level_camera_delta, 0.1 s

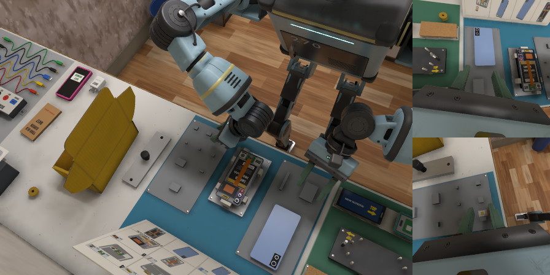R -69 947 541, -53 80 29, 48 0 88, 33. L 170 875 325, -44 77 -46, -73 0 69, 50. Base. Camera 1836, -10 87 49, 99 11 0

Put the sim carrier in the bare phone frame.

R500506500 L500500500 B500500500
